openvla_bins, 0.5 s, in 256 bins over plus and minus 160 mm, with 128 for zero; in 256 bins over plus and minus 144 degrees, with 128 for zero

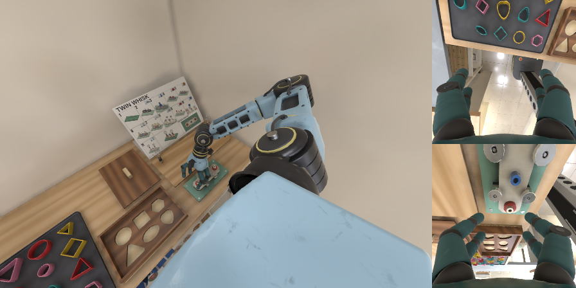R -95 150 650, -24 82 51, 79 47 -39, 65, tips 19 -40 131, 19 41 131, -19 41 131, -19 -42 131. L -431 427 164, 0 64 77, 56 -64 53, 112, tips 19 66 131, 19 -66 131, -19 -66 131, -19 66 131. Base. Head -56 51. Camera 687, 0 -64 -77

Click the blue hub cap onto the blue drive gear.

134 85 164 129 121 119 76 128 138 128 128 120 128 128 120 128 128 136 128 128 128 128 128 128 128 255 128 128 128 128 128 128 128 128 128 128 128 128 128 128 128 128 128
